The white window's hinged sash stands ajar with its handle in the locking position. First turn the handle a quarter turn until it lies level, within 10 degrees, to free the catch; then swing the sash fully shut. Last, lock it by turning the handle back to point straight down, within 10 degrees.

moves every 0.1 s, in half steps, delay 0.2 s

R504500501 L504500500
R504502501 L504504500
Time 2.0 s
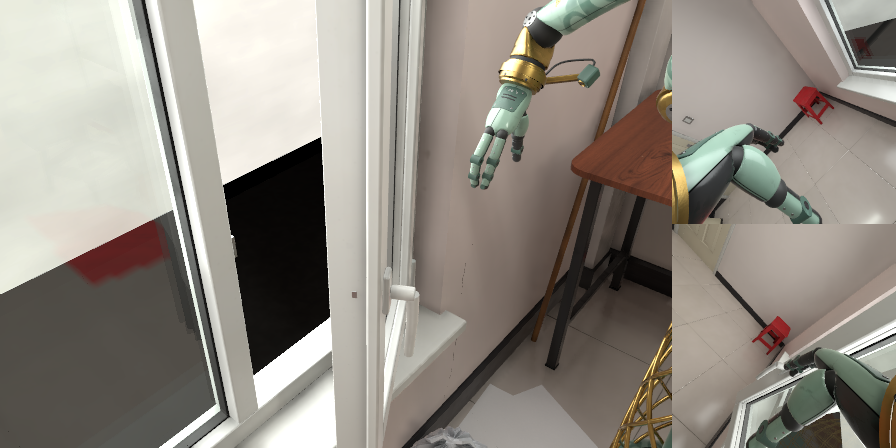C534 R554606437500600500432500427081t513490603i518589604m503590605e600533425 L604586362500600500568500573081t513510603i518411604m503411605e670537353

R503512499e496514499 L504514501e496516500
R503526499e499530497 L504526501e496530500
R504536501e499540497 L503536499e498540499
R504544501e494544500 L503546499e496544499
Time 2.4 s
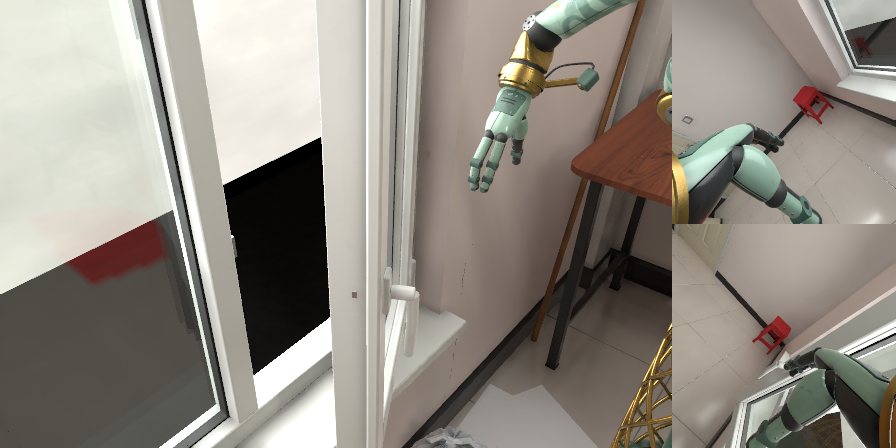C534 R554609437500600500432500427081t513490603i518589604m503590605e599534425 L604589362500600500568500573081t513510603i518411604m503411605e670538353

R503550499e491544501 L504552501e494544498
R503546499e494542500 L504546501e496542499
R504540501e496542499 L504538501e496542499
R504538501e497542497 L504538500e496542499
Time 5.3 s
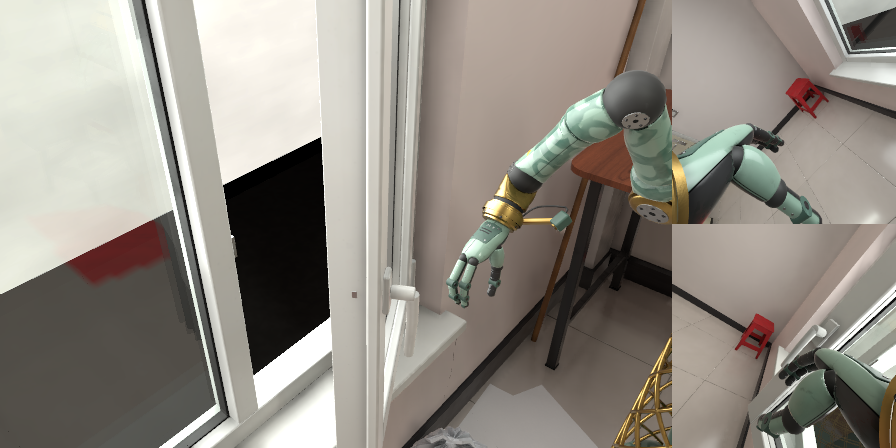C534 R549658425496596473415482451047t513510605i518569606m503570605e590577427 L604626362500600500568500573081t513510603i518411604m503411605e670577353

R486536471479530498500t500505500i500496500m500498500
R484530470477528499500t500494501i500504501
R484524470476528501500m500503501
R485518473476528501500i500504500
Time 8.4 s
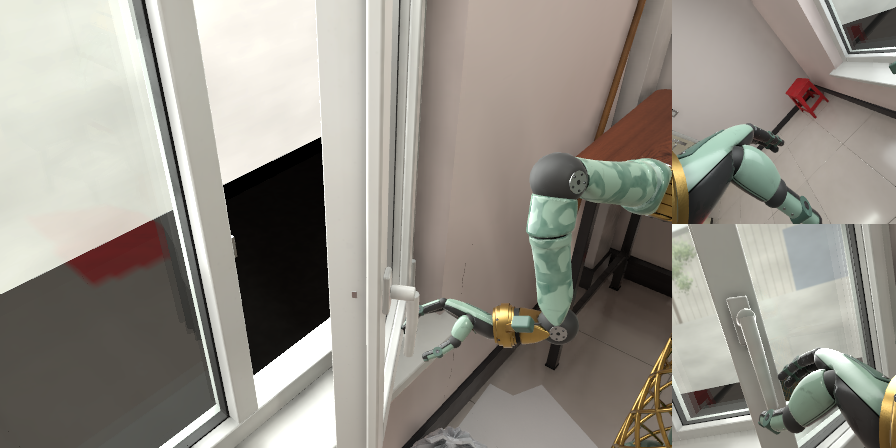C534 R525665411416543466455482587043t513512605i518567605m503567605e571603424 L604626362500600500568500573081t513510603i518411604m503411605e670577353

hold
R487502495t500507500i500495500m500495500
R470504488
R468508488i500495500m500495500
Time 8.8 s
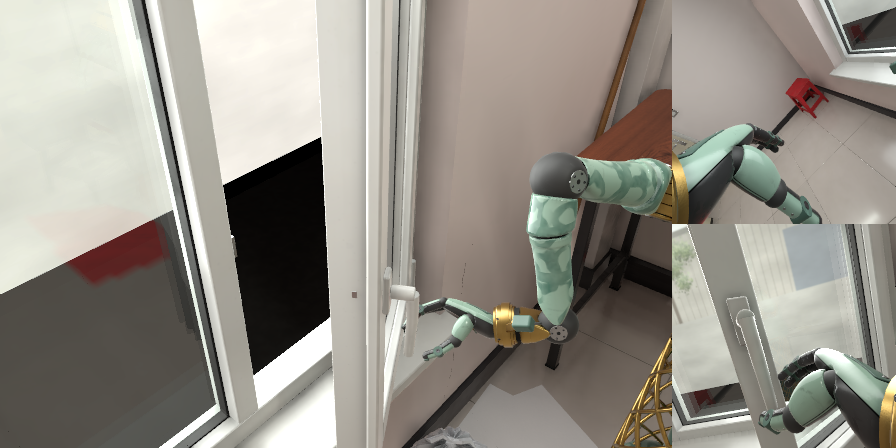C534 R525665411416543466455482587043t513512605i518567605m503567605e571603424 L604626362500600500568500573081t513510603i518411604m503411605e670577353

R478510489t500505500i500495500m500495500
R490506494t500505500i500495500m500495500
Rt500505500i500495500m500495500
Rt500505500i500494500m500495500
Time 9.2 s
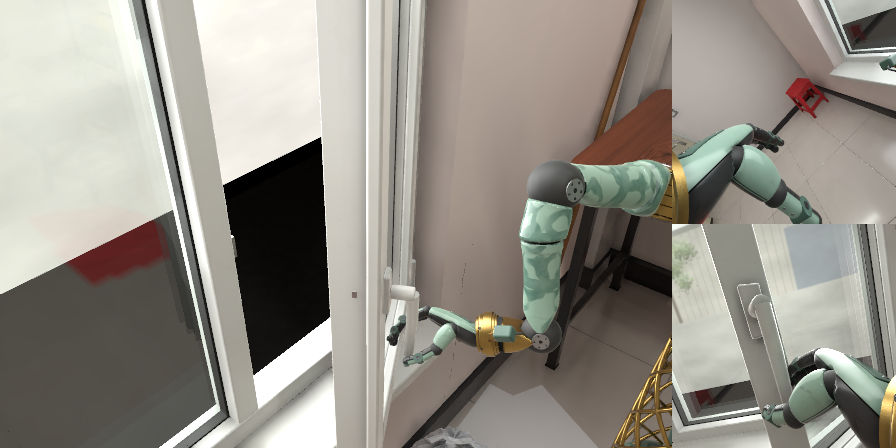C534 R518667408416543466455481587028t513519605i518560605m503560605e571605423 L604626362500600500568500573081t513510603i518411604m503411605e670577353

Rt500505500i500494500m500495500
R504498501t500506500i500494500m500495500
Rt500506500i500494500m500495500
Rt500506500i500494500m500495500
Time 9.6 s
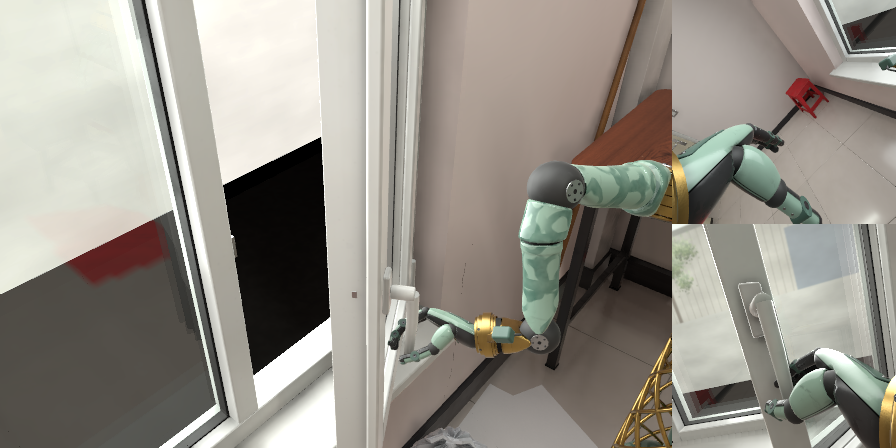C534 R518667408416543466455482587016t513525605i518553606m504554605e571606423 L604626362500600500568500573081t513510603i518411604m503411605e670577353

Rt500506500i500494500m500495500
Rt500506500i500494500m500495500
Rt500501499i500494499m500495500
Ri500498499m500495500
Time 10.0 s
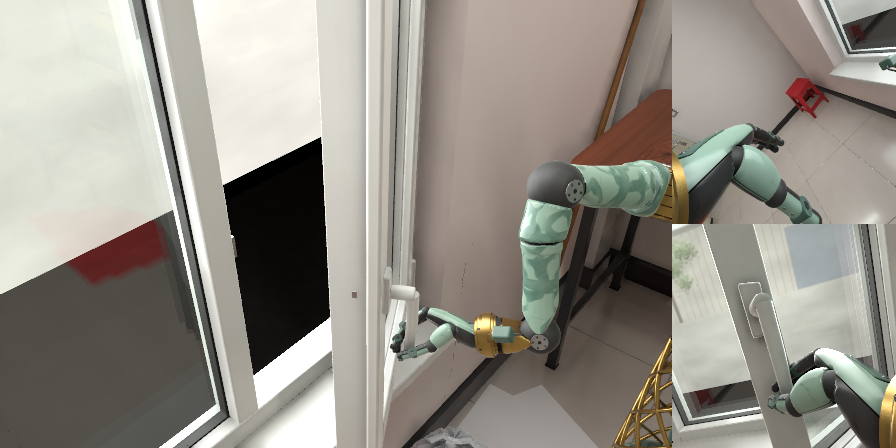C534 R518667408416543466455482587003t513531605i518547606m504548605e571606423 L604626362500600500568500573081t513510603i518411604m503411605e670577353

Rt501518493i499487495m500496498
Rt503533484i498480490m500493495
Rt506540475i497474485m501490493
R504498506504502501500t505537476i497474484
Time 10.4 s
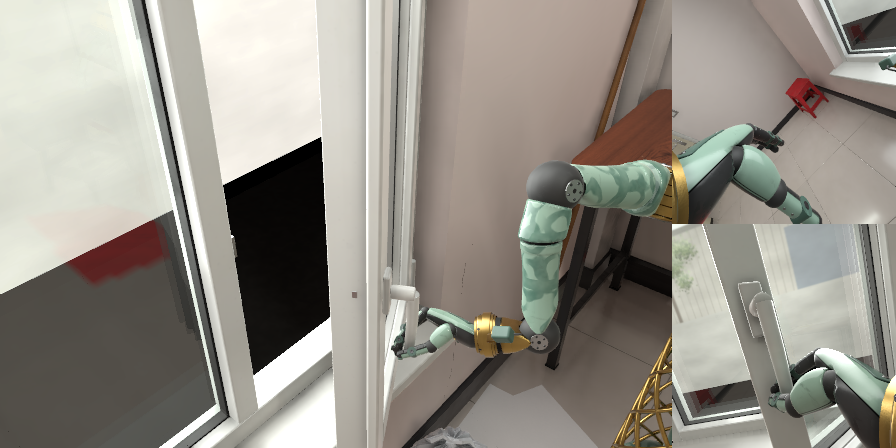C534 R518667408416543466455482587000t513534604i518543605m503542604e571606423 L604626362500600500568500573081t513510603i518411604m503411605e670577353

R509496521516502502500t505535477m502493495
R513494537529502503500m502494496
R516490553533502502500
R515484566535502503500
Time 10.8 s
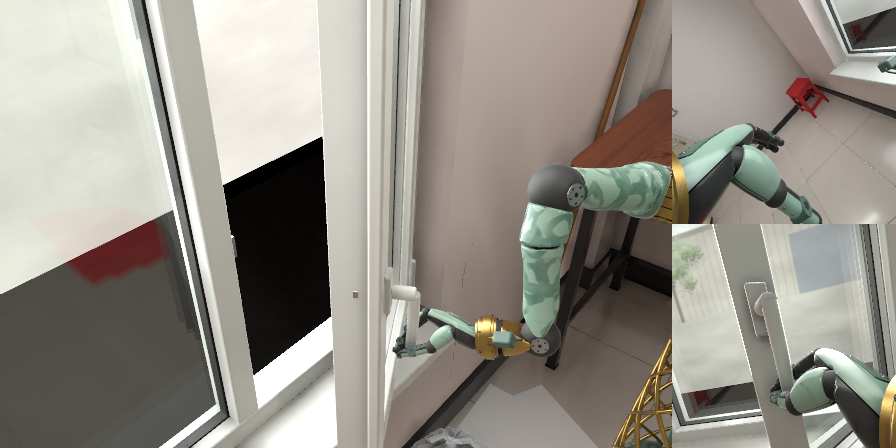C534 R518667408416545469455475586000t514536604i518542605m502539602e571606422 L604626361500600500568500574081t513510603i518411604m503411605e670576353

R517478573535502503500t504538476i498476486
R516472570535500503500 L504496517
R515466562537498504500
R514464553537498504500
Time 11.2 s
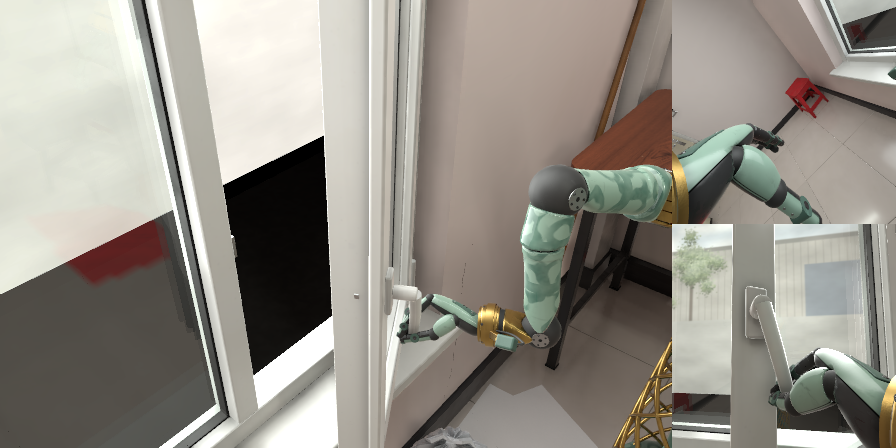C534 R520665418416551483455451575000t513534604i517541604m503538601e572603422 L604626362500600500568500573081t513510603i518411604m503411605e671576354

R514460546535496503500
R514456542534494500500
R513452539534494500500
R512450535533494502500
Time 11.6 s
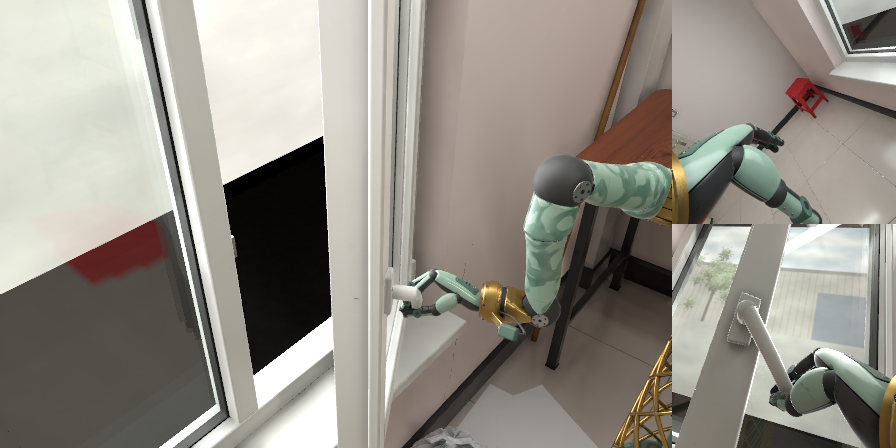C534 R522660425416554493453435560000t513534604i517541604m503537601e573601422 L603626362500600500568500573081t513510603i518411604m503411605e671576354

R512446530534492500500
R512444524535490499500
R512442520535490499500
R511440515533490498500 L508500501
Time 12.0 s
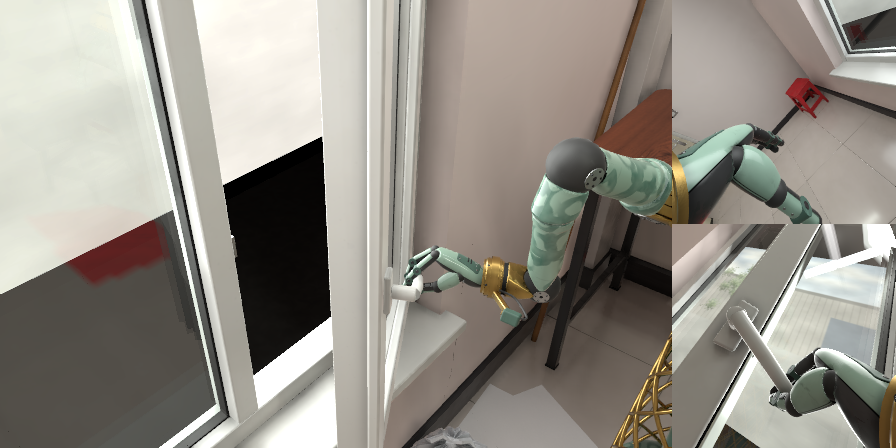C534 R523653431417556503449423538000t513534604i517540604m504536600e577595422 L603626362500600500568500573081t513510603i518411604m503411605e671576354

R511438511533490498500
R509440505531492497500
R511440500518494498500
R506458500504498501500
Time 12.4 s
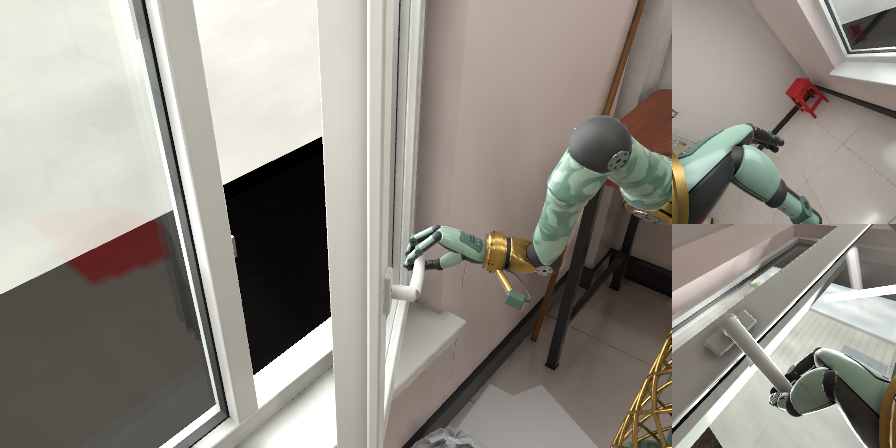C534 R523645434419558511444418514000t513534604i517540604m504536600e583587420 L603626363500600500568500573081t513510603i518411604m503411605e671576353

R495476502492502505500
R516482498500500500500t506541474
hold
Rt506540475i498478486
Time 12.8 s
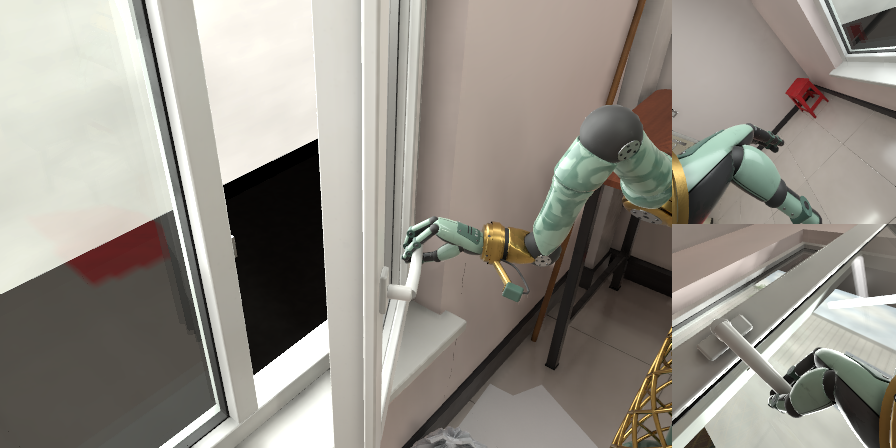C534 R522642435419558513444418512000t513532604i517539604m504536600e586584420 L603626362500600500568500573081t513510603i518411604m503411605e672576353

hold
hold
R493488502483500504500
R479492505471500508500
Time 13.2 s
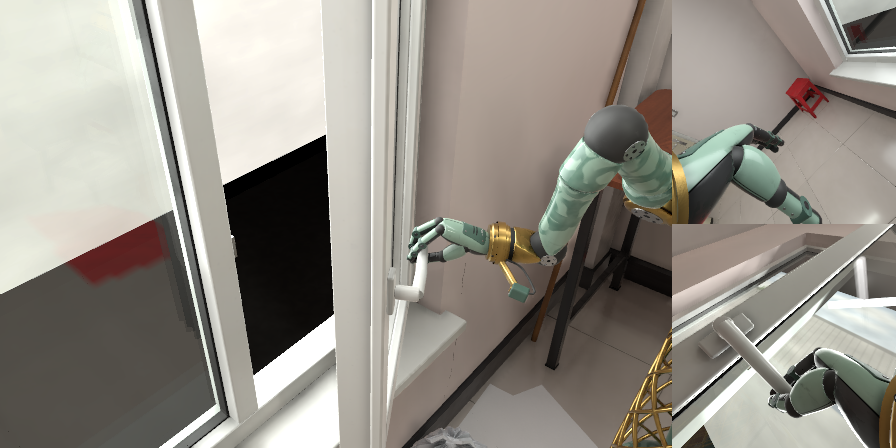C534 R524642434420558514443418509000t513532604i517539604m504536600e587584419 L604626362500600500568500574081t513510603i518411604m503411605e672576352

R453494510476506508500
R432492514486512503500
R419492520490514503500
R417498526490514503500
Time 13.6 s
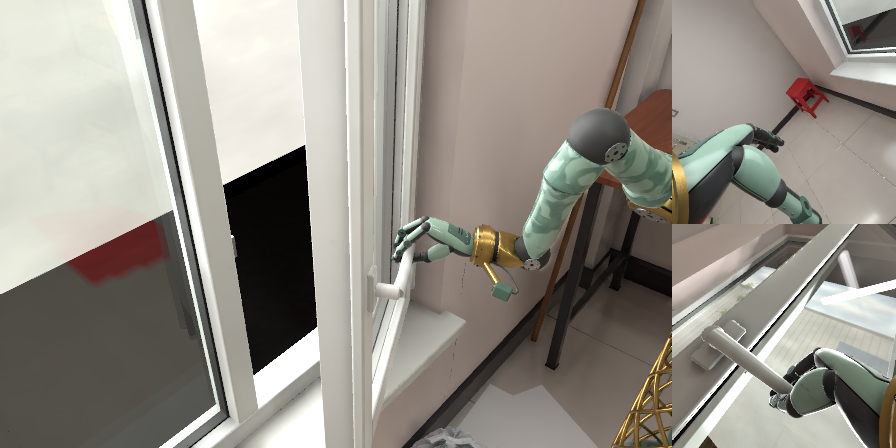C534 R516642435416554508449417523000t512533604i517538603m504536600e582587423 L604626362500600500568500574081t513510603i518411604m503411605e671576352

R425496529490516503500
R432494531492516503500t507537477
R434492537494514504500i498477485
R438496538494514504500
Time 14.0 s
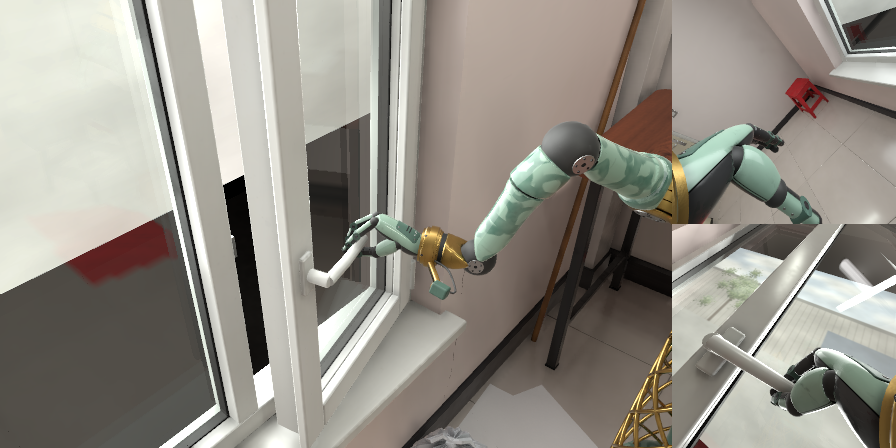C534 R495643442416552516456418536000t511536603i517540604m503537601e574595427 L603626362500600500568500573081t513510603i518411604m503411605e671576353

R455494532494510504500
R475494520496506500500
R489494511498502499500t507535478
R493494506t507534478i498476485
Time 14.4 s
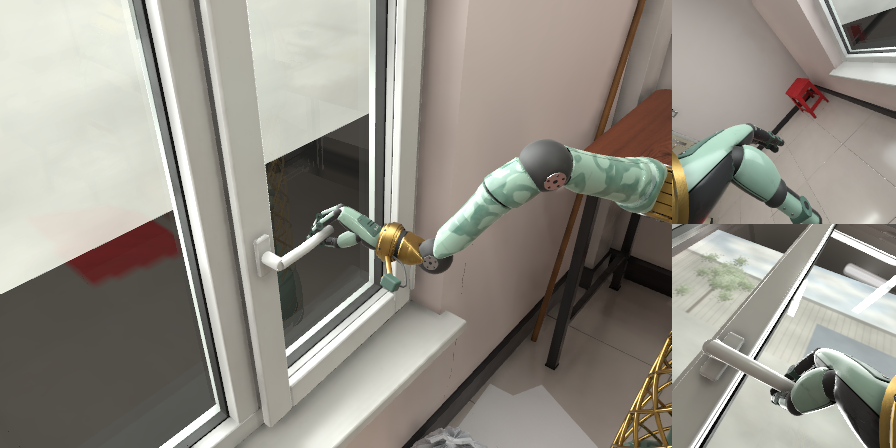C534 R484643449416550520461418542000t511537603i517540604m503538601e570601431 L603626363500600500568500573081t513510603i518411604m503411605e671576353

R492494505
R489496506500500500500
R486496508
R486494509i498479486
